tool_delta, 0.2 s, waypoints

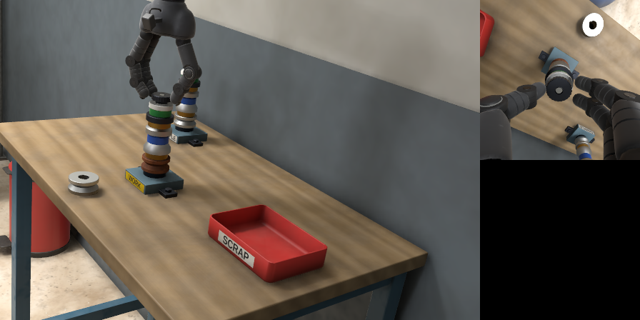R -114 296 1131, 0 100 1, -90 0 43, 42, tips 0 -33 176, 15 32 178, -15 32 178. Camera 497, 5 35 94, 99 -14 0

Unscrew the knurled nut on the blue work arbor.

R500500500501500586499t500500500i500499500m500499500
